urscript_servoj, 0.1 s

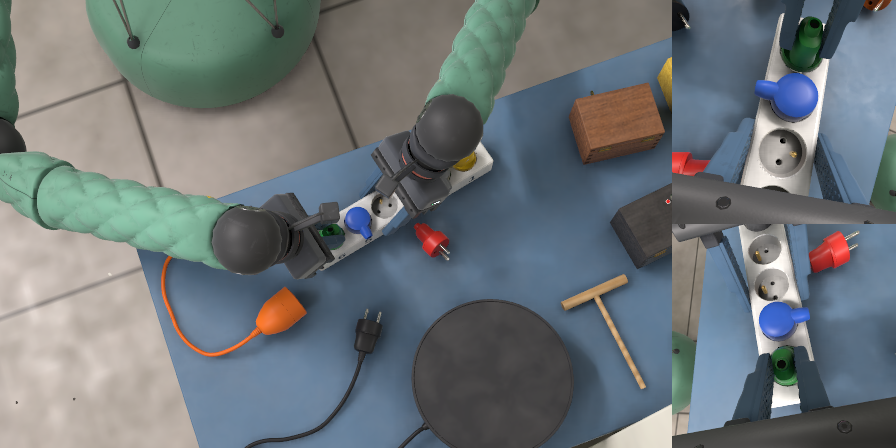R joints 65 23 -49 85 -94 93 -46, 873 -9 866, -8 53 -84, 99 14 0, 20. L joints 56 27 -41 93 -104 93 -33, 862 72 835, 7 -52 -85, -99 -14 0, 54. Torso joints 498. Camera 1304 -103 2395, -28 7 -96, 39 92 -5
servoj([1.1312, 0.4067, -0.8583, 1.4809, -1.6378, 1.6259, -0.7945]) # right
rq_move(208) # right
servoj([0.9748, 0.4731, -0.7093, 1.6254, -1.8150, 1.6168, -0.5784]) # left
rq_move(129) # left
set_torso([0.498])

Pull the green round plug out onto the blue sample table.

servoj([1.1296, 0.4068, -0.8445, 1.4828, -1.6332, 1.6308, -0.7931]) # right
rq_move(254) # right
servoj([0.9662, 0.4721, -0.7148, 1.6228, -1.8229, 1.6090, -0.5808]) # left
rq_move(152) # left
